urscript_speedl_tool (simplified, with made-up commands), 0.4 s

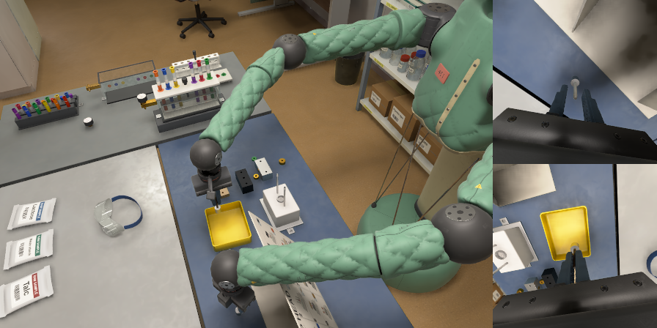R -154 899 691, 1 100 0, -94 1 -33, 5. L -91 994 398, 0 100 0, 76 0 -65, 28. Camera 1863, -5 73 68, 100 6 0

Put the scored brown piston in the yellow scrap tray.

right: speedl(in_tool([0.001, 0.007, 0.104, 0.00, 0.00, 0.00]), a=5)
right: rq_move(255)
left: speedl(in_tool([0.000, 0.000, 0.000, 0.00, 0.00, 0.00]), a=5)
left: rq_move(190)
